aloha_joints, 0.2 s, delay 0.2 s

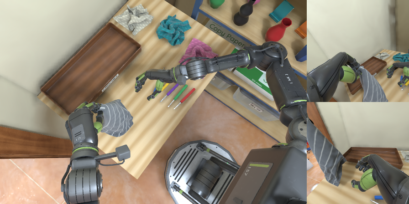R joints 61 51 -66 109 56 -35 76, 542 -80 144, 8 75 -66, 99 0 12, 40, tips 14 19 124, 21 74 125, 4 74 125, -13 75 121, -27 76 109. L joints 84 41 -53 97 76 -63 35, 571 87 340, 18 -47 -86, -86 35 -37, 0, tips 16 -44 122, 21 -57 125, 4 -54 124, -12 -52 122, -27 -54 109. Torso joints 382. Base. Camera 375 97 933, 14 -21 -97, -81 -59 1
[1.465, 0.709, -0.922, 1.689, 1.328, -1.094, 0.611, 0.00, 0.016, -0.044, 0.122, 0.021, -0.057, 0.125, 0.004, -0.054, 0.124, -0.012, -0.052, 0.122, -0.027, -0.054, 0.109, 1.071, 0.896, -1.156, 1.899, 0.985, -0.608, 1.318, 0.41, 0.014, 0.019, 0.124, 0.021, 0.074, 0.125, 0.004, 0.074, 0.125, -0.013, 0.075, 0.121, -0.027, 0.076, 0.109, 0.382, 0.000, 0.000, 0.000]

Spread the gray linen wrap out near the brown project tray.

[1.465, 0.709, -0.922, 1.689, 1.328, -1.094, 0.611, 0.00, 0.017, -0.051, 0.119, 0.020, -0.051, 0.123, 0.004, -0.053, 0.123, -0.012, -0.053, 0.122, -0.027, -0.053, 0.109, 1.071, 0.896, -1.156, 1.898, 0.986, -0.608, 1.318, 0.41, 0.015, 0.020, 0.124, 0.021, 0.074, 0.125, 0.004, 0.073, 0.125, -0.013, 0.075, 0.121, -0.027, 0.076, 0.109, 0.382, 0.000, 0.000, 0.000]
